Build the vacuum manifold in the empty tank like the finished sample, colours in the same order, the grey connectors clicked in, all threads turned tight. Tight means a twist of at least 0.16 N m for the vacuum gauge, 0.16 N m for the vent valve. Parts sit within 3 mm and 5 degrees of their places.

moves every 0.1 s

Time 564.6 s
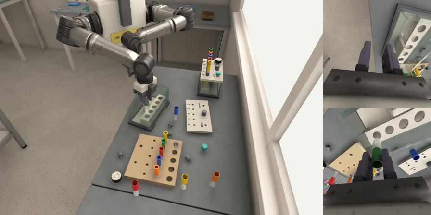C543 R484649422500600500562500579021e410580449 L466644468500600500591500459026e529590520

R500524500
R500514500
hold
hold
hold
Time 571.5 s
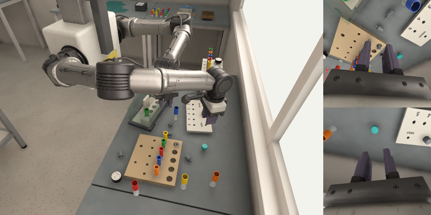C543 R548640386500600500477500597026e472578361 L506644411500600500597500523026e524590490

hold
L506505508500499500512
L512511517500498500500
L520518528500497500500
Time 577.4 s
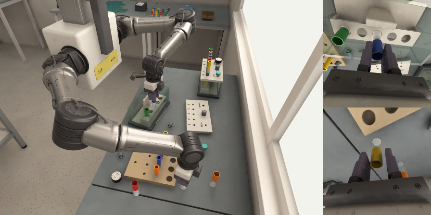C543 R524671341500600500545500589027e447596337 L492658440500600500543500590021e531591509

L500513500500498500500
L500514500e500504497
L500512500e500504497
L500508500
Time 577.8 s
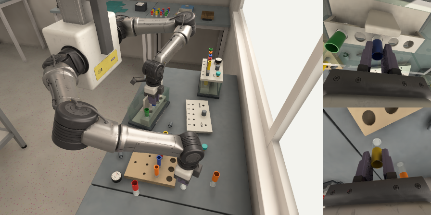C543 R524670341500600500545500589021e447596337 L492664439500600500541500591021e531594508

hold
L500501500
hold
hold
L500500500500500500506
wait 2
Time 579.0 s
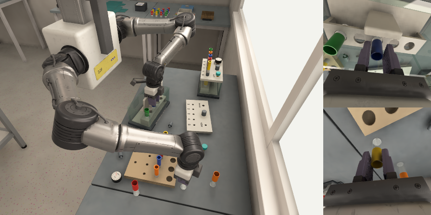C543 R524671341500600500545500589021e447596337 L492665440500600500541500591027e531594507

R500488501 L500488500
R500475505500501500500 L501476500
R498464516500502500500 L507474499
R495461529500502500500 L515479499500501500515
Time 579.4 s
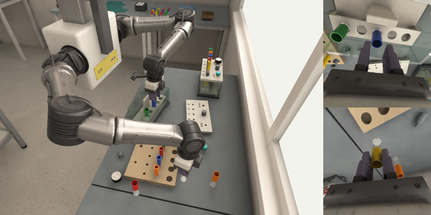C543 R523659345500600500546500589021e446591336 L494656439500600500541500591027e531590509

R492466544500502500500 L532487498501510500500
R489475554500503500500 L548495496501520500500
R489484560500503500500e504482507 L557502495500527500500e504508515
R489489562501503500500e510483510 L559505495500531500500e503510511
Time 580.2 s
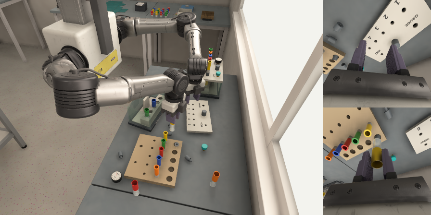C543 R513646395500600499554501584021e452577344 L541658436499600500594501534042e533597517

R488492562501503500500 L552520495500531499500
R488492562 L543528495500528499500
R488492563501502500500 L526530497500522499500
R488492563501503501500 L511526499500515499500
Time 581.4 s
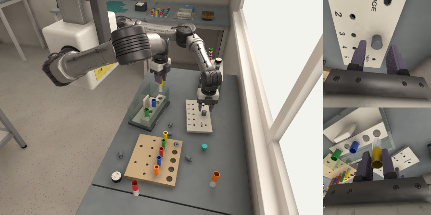C543 R500646457500600499562501579021e480565386 L556671435500600501600500494042e532608511

R499530500
R499525499
R500514499
hold
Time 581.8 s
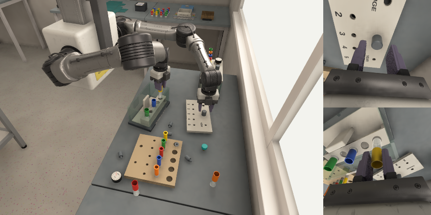C543 R500655457500600500562500579021e484571387 L556671435500600501600500494042e532608511

hold
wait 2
R500502500
R500504500500499500500
R500504501500494500500e501501501
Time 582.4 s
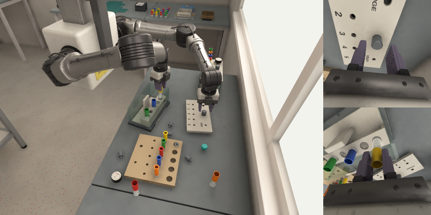C543 R500656457500600500561500579021e484571387 L556671435500600501600500494042e532608511

R500504500500488500500e501502501
R500505500500486500500
R500506500500486500500
R500508500500490500500
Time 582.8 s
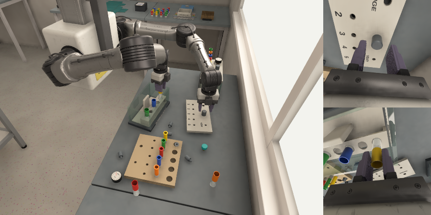C543 R500658457500600500545500589021e485573387 L556671435500600501600500494042e532608511

R500510500500495500500
R500513500
R500514500
R500512500
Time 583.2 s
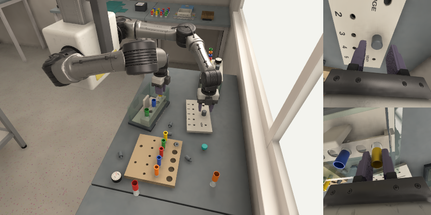C543 R500663457500600500541500591021e486576388 L556671435500600501600500494042e532608511

R500508500
R500504500
hold
hold
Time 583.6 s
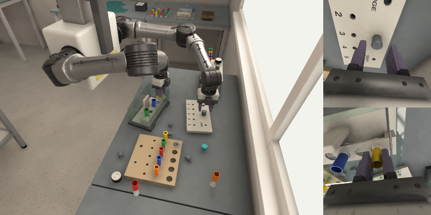C543 R500665457500600500541500591021e487578388 L556671435500600501600500494042e532608511

R500500500500499500505
hold
hold
hold
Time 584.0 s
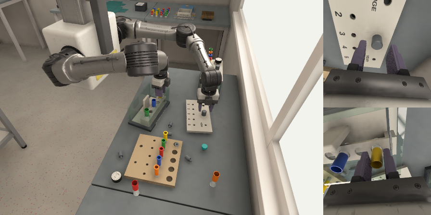C543 R500665457500600500541500591026e487578388 L556671435500600501600500494042e532608511

hold
hold
hold
hold
hold
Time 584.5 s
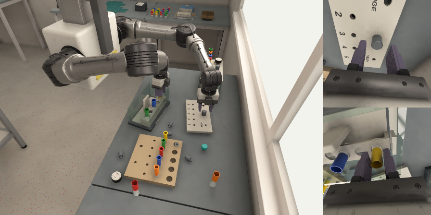C543 R500665457500600500541500591026e487578388 L556671435500600501600500494042e532608511

R500489500
R499477499
R499473494
R498476487
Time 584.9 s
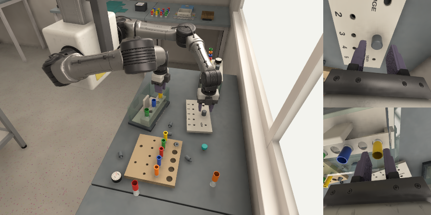C543 R500658456500600500541500591026e484573386 L556671435500600501600500494042e532608511

R495484470
R491492453500501500512e474492458
R489498441e467496450
R489501437e462501448
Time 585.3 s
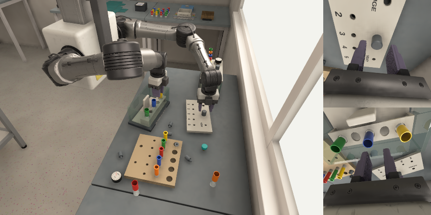C543 R497653438500600500541500591029e474570369 L556671435500600500600500494042e532608511

R489503437e458505449
R489503437500501500500e453506451
R489503436e450509455
R488503437e447519456
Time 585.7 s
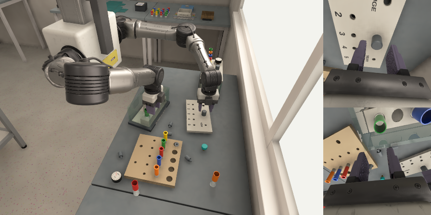C543 R493654411501600500542499591038e454573347 L556671435500600500600500494042e532608511

R489502437e444527458
R489503437500501501500e442531463
R489503436e443529471
R489503436499501500500
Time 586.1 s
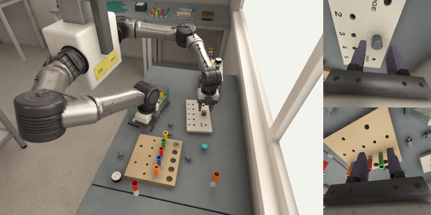C543 R488656383500600501543499590038e430585331 L556671435500600500600500494042e532608511

R489502437
R489503436499501500500e453523489
R489503436e457524492
R489503437e465517496
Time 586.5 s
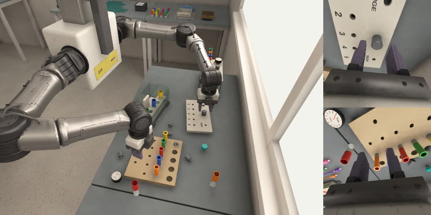C543 R483657356500600501544499590038e409595326 L556671435500600500600500494042e532608511

R491506441
R493509449499501500500
R495513467
R498514485
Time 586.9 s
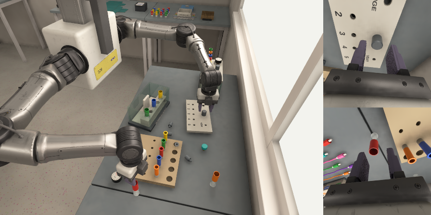C543 R480661335500600500545500589038e400599325 L556671435500600500600500494042e532608511

R500510496
R501503499
hold
hold
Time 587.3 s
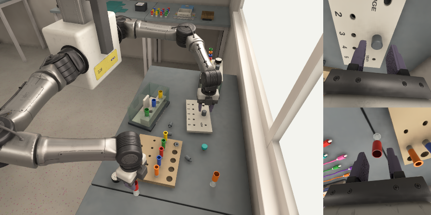C543 R480663334500600500545500589038e400600325 L556671435500600501600500494042e532608511

R501508500
R501515500
R500518500
R500515500
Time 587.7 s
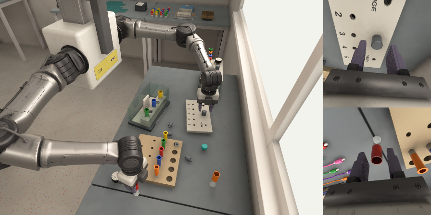C543 R480669334500600500545500589038e401601325 L556671435500600501600500494042e532608511

R500509500
R500503500
hold
R500500500500500500480
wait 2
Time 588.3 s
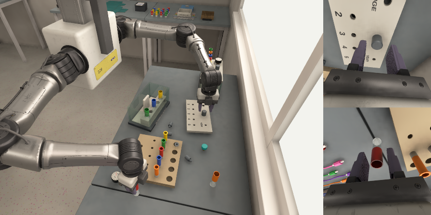C543 R480671334500600500545500589038e402601325 L556671435500600501600500494042e532608511

hold
hold
hold
hold
hold
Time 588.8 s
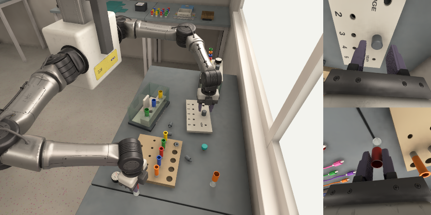C543 R480671334500600500545500589021e402601325 L556671435500600501600500494042e532608511

R500488501
R500473503500501500500
R502458510500502500500
R504450520500502500500
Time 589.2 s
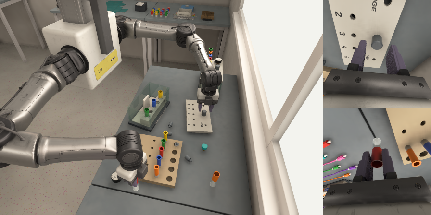C543 R480660336500600500546500589021e400600325 L556671435500600500600500494042e532608511

R506453535500503500500
R507462547501503500500
R509473556501503501500
R510482560500503501500
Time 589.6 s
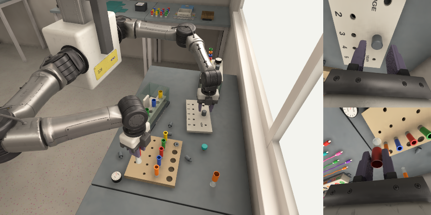C543 R483643354500600500550500587021e406594326 L556671435500600501600500494042e532608511

R510490562500502500500e537480506
R510495563501502500500e541479509
R510497564501503500500e546480512 L500500500
R511498564501503500500e551480517
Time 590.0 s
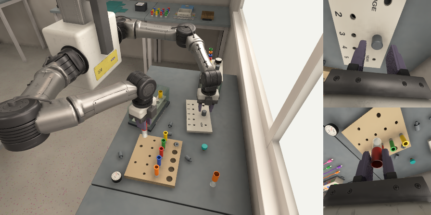C543 R487640381500600499553501585021e424586330 L556672435500600501600500494042e532608511

R511498564501503500500
R510498565501503500500
R510498565501503500500
R510499564501503500500e555483538
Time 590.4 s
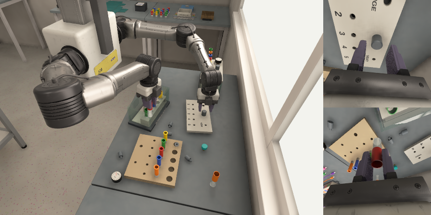C543 R490639408500600499557500582021e447578341 L556671435500600501600500494042e532608511

R511500564500503500500
R511500564
R510502563501502500500
R509504558501503499500
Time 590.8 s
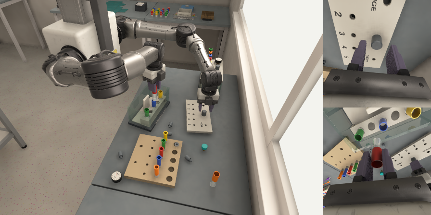C543 R494639435500600499560501580021e469572361 L556671435500600501600500494042e532608511

R507508542e528498537
R505513526501501500500e518502524
R503522511
R501530503
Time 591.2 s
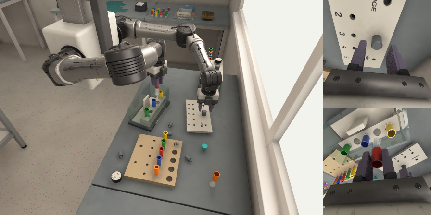C543 R496644448500600500561500579021e478574373 L556671435500600501600500494042e532608511

R500530500
R500525500
R500514500
hold
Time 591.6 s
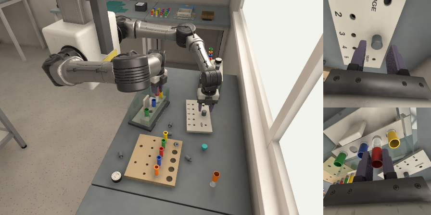C543 R496655448500600500561500579021e481580373 L556671435500600501600500494042e532608511

R500500500
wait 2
R500502499
R500504499
R500505499500494500500
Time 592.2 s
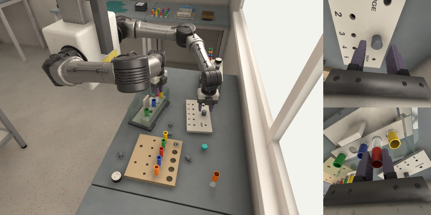C543 R496656448500600500561500579021e481580373 L556671435500600501600500494042e532608511

R500505500500488500500
R501505500500486500500
R501505500500486500500
R500508500500490500500
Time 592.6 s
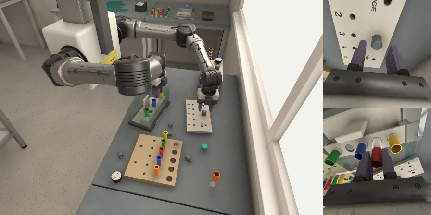C543 R496658448500600500545500589021e482583373 L556671435500600501600500494042e532608511

R500511500500495500500
R500513500
R500513500
R500511500
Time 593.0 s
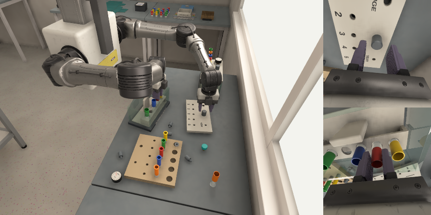C543 R496663448500600500541500591021e483586374 L556671435500600501600500494042e532608511

R500508500e502502503
R500505500
hold
hold
R500500500
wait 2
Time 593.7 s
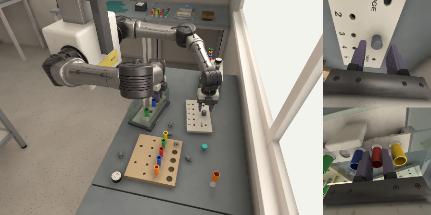C543 R496665448500600500541500591021e483587374 L556671435500600501600500494042e532608511

hold
R500500500500500500510
R500500500500500500505
hold
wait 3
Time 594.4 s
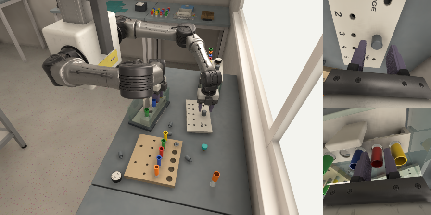C543 R496665448500600500541500591026e483587374 L556671435500600501600500494042e532608511

hold
hold
hold
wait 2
R500489500
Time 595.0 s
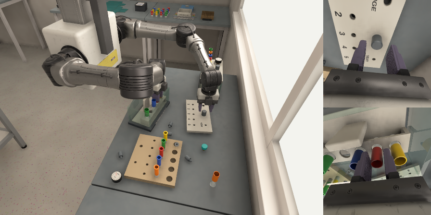C543 R496665448500600500541500591026e483587374 L556671435500600501600500494042e532608511

R500478500
R502474497
R505477490
R512483475500503500500
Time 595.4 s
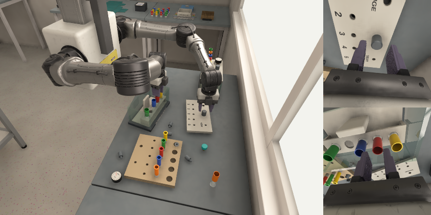C543 R497656446500600500541500591026e480581371 L556671435500600501600500494042e532608511

R520490461500507500512
R526497450500511500500
R528501446500512500500e476504470
R528503445500513500500e478503475
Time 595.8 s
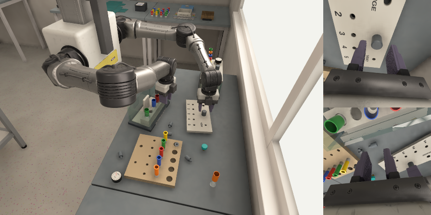C543 R508653427500600500553500585031e471582358 L556671435500600500600500494042e532608511

R528503445500513500500e480506478
R529503445500513500500
R529503445499512500500
R528503445499512500500
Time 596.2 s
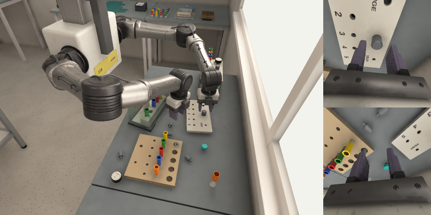C543 R520654403500600500568500573038e463585350 L556671435500600500600500494042e532608511

R528503445500513499500
R529503445500513499500
R529503445499512500500
R529502445499512500500
